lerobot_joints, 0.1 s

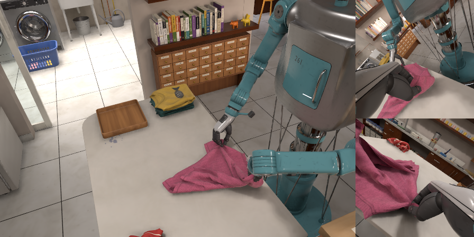R joints 11 22 -43 103 1 -60 52, 409 -90 33, -1 20 -98, 100 3 0, 0, tips 16 43 122, 17 57 125, 4 52 123. L joints 44 32 -45 74 85 -87 -85, 441 191 113, 0 1 -100, 34 94 0, 0, tips 19 -46 121, 17 -58 125, 4 -50 122. Torso joints 415. Base. Camera 875 715 899, -24 -75 -61, -93 36 -7
{"right_j1.pos": 11.1, "right_j2.pos": 21.9, "right_j3.pos": -43.2, "right_j4.pos": 102.7, "right_j5.pos": 1.3, "right_j6.pos": -59.7, "right_j7.pos": 51.8, "right_grip.pos": 0, "right_thumb_x.pos": 16.2, "right_thumb_y.pos": 43.0, "right_thumb_z.pos": 121.8, "right_index_x.pos": 16.7, "right_index_y.pos": 57.0, "right_index_z.pos": 124.8, "right_middle_x.pos": 4.0, "right_middle_y.pos": 52.4, "right_middle_z.pos": 122.5, "left_j1.pos": 44.2, "left_j2.pos": 31.9, "left_j3.pos": -44.7, "left_j4.pos": 73.8, "left_j5.pos": 84.8, "left_j6.pos": -86.9, "left_j7.pos": -85.4, "left_grip.pos": 0, "left_thumb_x.pos": 18.6, "left_thumb_y.pos": -46.1, "left_thumb_z.pos": 121.5, "left_index_x.pos": 17.0, "left_index_y.pos": -57.9, "left_index_z.pos": 125.4, "left_middle_x.pos": 4.4, "left_middle_y.pos": -49.9, "left_middle_z.pos": 122.2, "t1.pos": 415.4, "forward.pos": 0.0, "left.pos": 0.0, "turn_left.pos": 0.0}

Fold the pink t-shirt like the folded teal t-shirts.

{"right_j1.pos": 11.7, "right_j2.pos": 22.8, "right_j3.pos": -42.7, "right_j4.pos": 107.5, "right_j5.pos": 2.2, "right_j6.pos": -64.0, "right_j7.pos": 51.5, "right_grip.pos": 0, "right_thumb_x.pos": 18.7, "right_thumb_y.pos": 64.5, "right_thumb_z.pos": 111.5, "right_index_x.pos": 19.6, "right_index_y.pos": 39.1, "right_index_z.pos": 117.5, "right_middle_x.pos": 4.5, "right_middle_y.pos": 48.3, "right_middle_z.pos": 120.5, "left_j1.pos": 43.1, "left_j2.pos": 31.5, "left_j3.pos": -41.8, "left_j4.pos": 75.6, "left_j5.pos": 82.9, "left_j6.pos": -88.7, "left_j7.pos": -84.6, "left_grip.pos": 0, "left_thumb_x.pos": 19.0, "left_thumb_y.pos": -66.0, "left_thumb_z.pos": 111.4, "left_index_x.pos": 19.2, "left_index_y.pos": -37.8, "left_index_z.pos": 116.6, "left_middle_x.pos": 4.7, "left_middle_y.pos": -46.6, "left_middle_z.pos": 120.8, "t1.pos": 394.4, "forward.pos": 0.0, "left.pos": -0.2, "turn_left.pos": 0.0}
